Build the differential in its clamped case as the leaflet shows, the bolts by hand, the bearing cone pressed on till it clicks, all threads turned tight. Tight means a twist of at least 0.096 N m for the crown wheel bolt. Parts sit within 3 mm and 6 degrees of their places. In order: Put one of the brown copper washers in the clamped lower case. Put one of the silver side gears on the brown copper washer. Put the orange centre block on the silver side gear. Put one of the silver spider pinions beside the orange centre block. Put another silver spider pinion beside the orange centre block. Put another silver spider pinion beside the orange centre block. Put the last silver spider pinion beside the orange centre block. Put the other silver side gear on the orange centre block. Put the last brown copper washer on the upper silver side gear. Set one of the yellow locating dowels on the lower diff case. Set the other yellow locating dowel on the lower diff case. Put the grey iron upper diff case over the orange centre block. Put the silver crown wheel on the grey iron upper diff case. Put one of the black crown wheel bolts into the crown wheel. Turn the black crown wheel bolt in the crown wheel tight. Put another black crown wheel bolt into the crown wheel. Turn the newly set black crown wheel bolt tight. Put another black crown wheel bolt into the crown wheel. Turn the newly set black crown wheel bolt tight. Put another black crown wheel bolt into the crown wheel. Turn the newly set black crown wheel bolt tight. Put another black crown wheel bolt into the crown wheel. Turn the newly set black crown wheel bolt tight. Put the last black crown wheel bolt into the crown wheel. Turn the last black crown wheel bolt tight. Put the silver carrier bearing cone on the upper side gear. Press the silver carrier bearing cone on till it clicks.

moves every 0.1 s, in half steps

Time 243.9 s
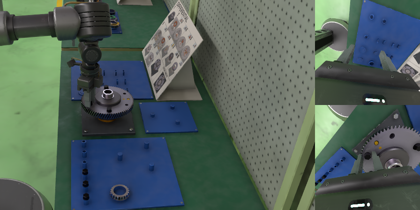C533 R457719585500600500520500598027e465615535 L438705679500600500598500520075e410615727

R500498500500372500500e495476512
R500498500500372500500
R500500500500372500500
R500500500500374500500e493478517
R499500499500372500500
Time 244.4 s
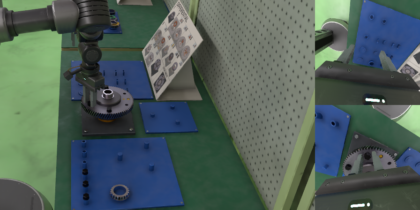C533 R457719585500600500420500560027e463610539 L438705679500600500598500520075e410615727

R499498499500372500500e499496501
R499500499499374501500
R500500500499374501500e500500503
R501500499500374500500e502502496
R500500500501372501500
